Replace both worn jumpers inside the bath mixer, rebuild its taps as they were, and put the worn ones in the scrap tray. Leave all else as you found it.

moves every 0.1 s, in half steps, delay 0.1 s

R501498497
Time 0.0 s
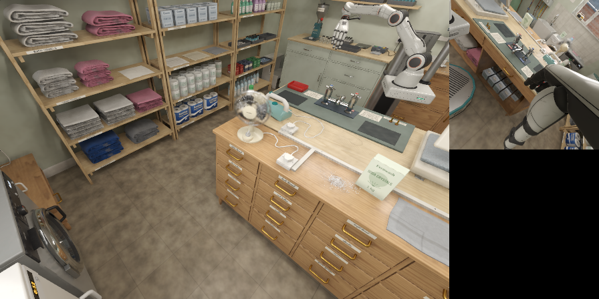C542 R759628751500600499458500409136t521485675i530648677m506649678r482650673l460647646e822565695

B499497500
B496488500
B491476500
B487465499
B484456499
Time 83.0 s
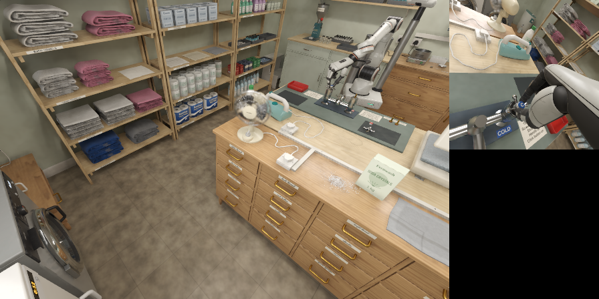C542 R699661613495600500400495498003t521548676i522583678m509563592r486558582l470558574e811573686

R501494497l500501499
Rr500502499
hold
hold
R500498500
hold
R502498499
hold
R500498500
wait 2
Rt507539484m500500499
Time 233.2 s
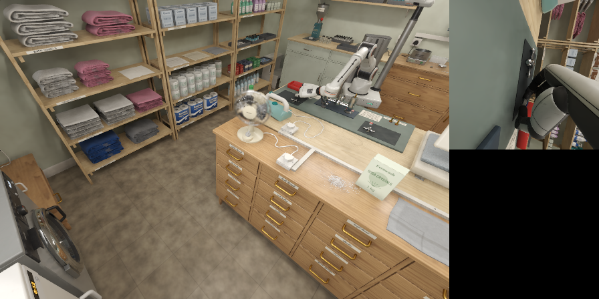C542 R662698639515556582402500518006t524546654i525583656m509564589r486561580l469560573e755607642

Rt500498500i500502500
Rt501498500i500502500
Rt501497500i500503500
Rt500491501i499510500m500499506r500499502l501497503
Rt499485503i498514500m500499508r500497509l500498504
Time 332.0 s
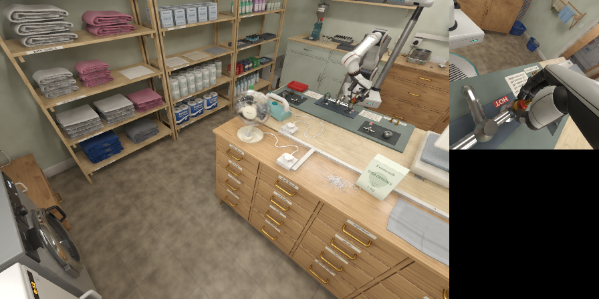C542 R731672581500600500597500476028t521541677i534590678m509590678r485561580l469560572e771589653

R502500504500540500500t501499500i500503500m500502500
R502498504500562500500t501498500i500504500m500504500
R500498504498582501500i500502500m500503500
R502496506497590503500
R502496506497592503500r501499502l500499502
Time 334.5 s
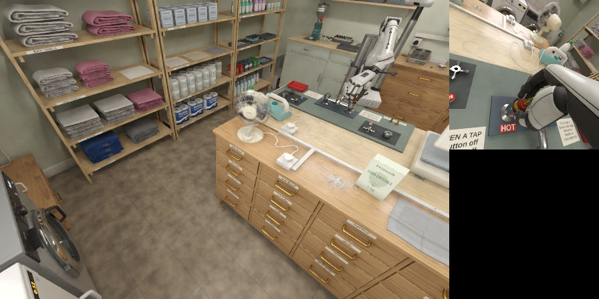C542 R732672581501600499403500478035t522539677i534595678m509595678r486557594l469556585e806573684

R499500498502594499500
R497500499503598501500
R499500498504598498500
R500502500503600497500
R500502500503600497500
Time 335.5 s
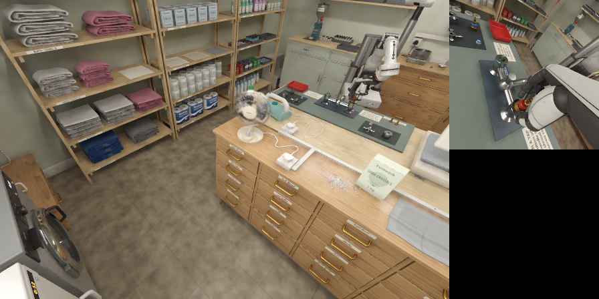C542 R731672580498600500510500599035t522539677i534595678m509595678r486557594l469556585e784592639

R499500503498596496500
R499500503498594496500
R501500502497578497500
R501498502497560499500
R501496502497536499500
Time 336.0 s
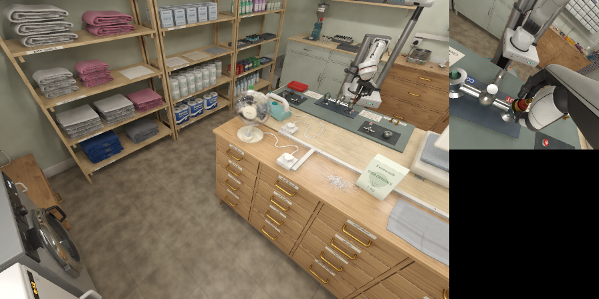C542 R731673580499600501580500560035t522539677i534595678m509595678r486557594l469556585e771598637

R501496502497514497500
hold
hold
hold
Rt500506500i500495500m500495500
hold
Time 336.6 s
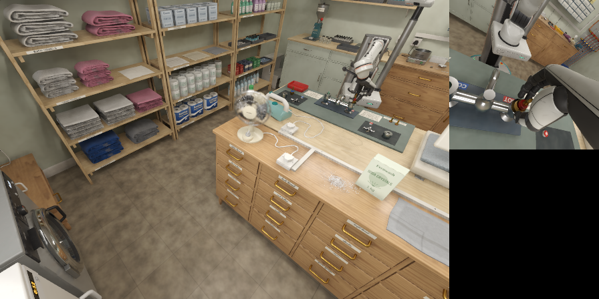C542 R731672580500600500586500550034t522539677i534595678m509594678r486557594l469556585e770598639

Ri500495500m500495500
Rt500500499i500495500m500499500
R501500502500498500500t500505498i499498499m500498499
R501500502500496500500t501514496i499495498m500494497r500500497l501500497
R501498502500494500500t502523494i498492497m499490496r500500496
R501498502500490500500t502524493i499490497m499490496r500500496l501501496
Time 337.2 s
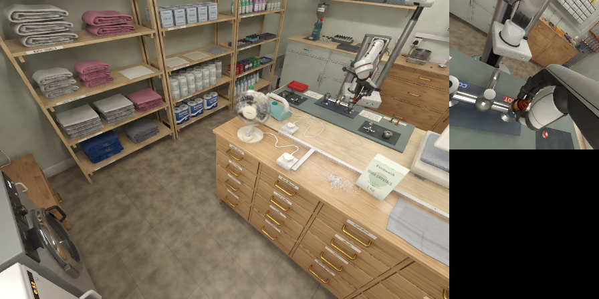C542 R731672580500600500586500552026t522543676i534590678m509590678r486557593l470556584e770598639

R501498502501476502500r500500496l501501496
R501498502501458502500t501522493r500500496
R501498502500436500500r500500496l501501497
R501498502500418500500i498490497r500501496l500501497
R503498501501408502500
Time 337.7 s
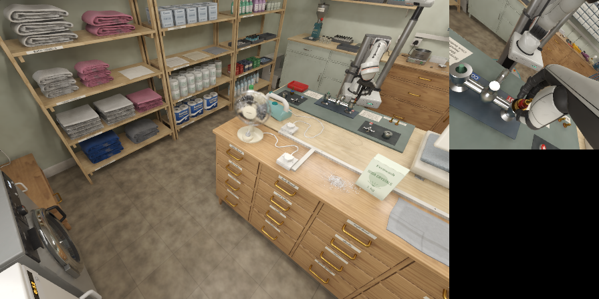C542 R731672580500600500564500577024t522545676i534590678m508590677r486557587l470557578e773598636

R502498504501402502500r499501496l500501497
R502498504501398502500
R502498504502398504500r499501497l500501497
R502498504502400504500
R500496504501400502500r500502498l500501498
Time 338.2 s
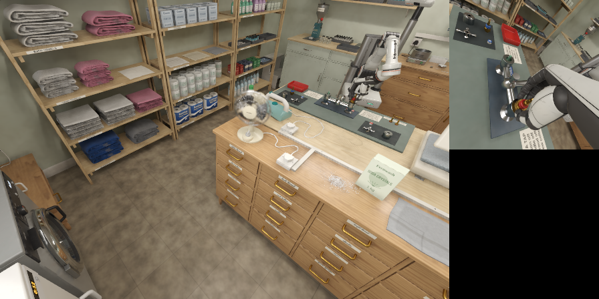C542 R731672580501600500476501597024t522544676i533589677m508589677r486558582l469559574e787588642

R500498504498400501500
R500498504499400503500
R500496504499398503500r499502499
R500498504498400501500
R500498504496400502500
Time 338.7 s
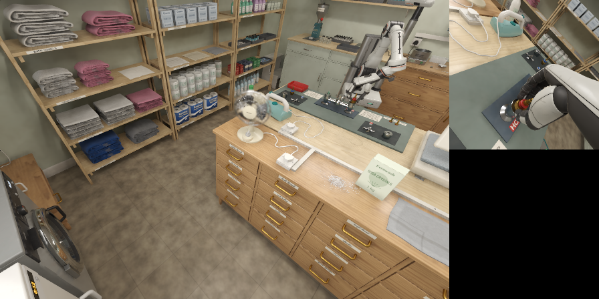C542 R732672580501600501406500535024t522544676i533589677m508589677r486560580l469560572e799576665

R500498504496404502500
R500498504496416500500
R500498504496430500500
R500498504496442500500
R499498503497452499500
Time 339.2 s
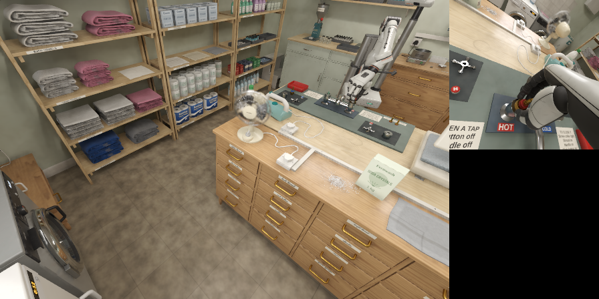C542 R732672581501600502412501453024t522544676i533590677m508589677r485561580l469560572e806573685

R499498503497460499500
R499498503497464499500t500521494
R499498503497466499500
R499498503497468499500
R499498503497468499500
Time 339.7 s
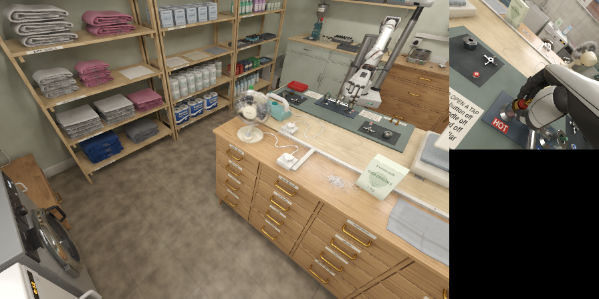C542 R732672581500600502438501422024t522545676i534590678m508590677r485561580l469560572e807573688

R499498503498466496500
R498500501498464496500
R498498501497460499500
R498498501499456498500
R498498501498450496500
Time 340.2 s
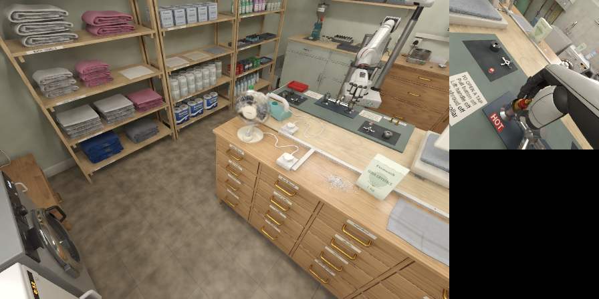C542 R732672581499600501469501405024t521545676i534590678m508590677r485561580l469560572e805573685

R498498501498444496500
R498498501498438496500
R500498500501430497500
R500498500501422497500
R500498500500416496500
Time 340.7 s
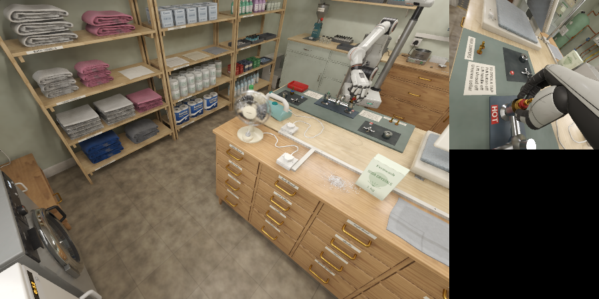C542 R731672581498600501526501403024t521545676i534590678m508590677r485561580l469560572e794575676

R499498498500412496500
R499498498503412497500
R499498498503414497500
R501498497503426497500
R501498497503444497500
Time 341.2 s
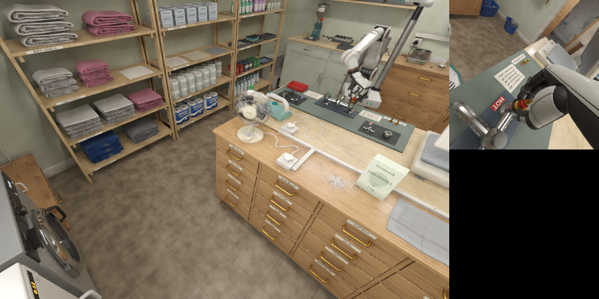C542 R731672581498600499589501454024t521545676i534590678m508590677r485561580l469560572e776584659

R502498499503468497500
R502498499503488497500
hold
hold
R503498501502502499500t501513497i499494499m500494498
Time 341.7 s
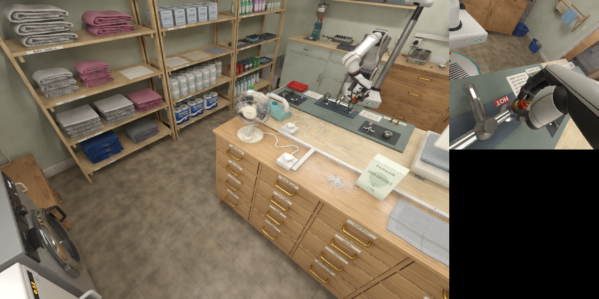C542 R731672581500600500598500481024t521545676i534590678m508590677r485561580l469560572e771589653

R504498500500504500500t500502500i500499500m500499500
R504498500500508500500t500499500i500501500m500501500
R503500501500514500500t500499500i500502500m500502500
R503500501500526500500t500499500i500503500m500503500
R501498502500540500500t500499499i500503500m500503500
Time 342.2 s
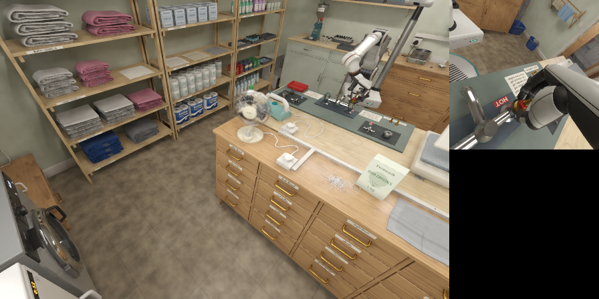C542 R731672581500600501597500475028t521542677i534591678m508591678r485561580l469560572e772588653

R502496504498562501500t501499499
R502498504498580501500t501499499i500501500
R502496506496590502500
R502496504496592502500i500499500r501500500l499500500
R503494503496586502500t500499500i500499500r501498503l500498503
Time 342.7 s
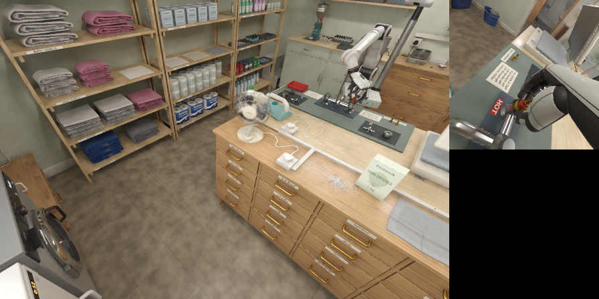C542 R731672581501600502564501423033t521540676i534594678m508594678r485561580l469560572e782580666

R502496504497582503500i500501500r501496505l500497504
R502496504497576503500i500501500r501496505l500499503
R503496503497568503500m501501500r499499507l502497505
R501498502497560503500r499500506l502497505
R501498502497552503500r499499505l502497505
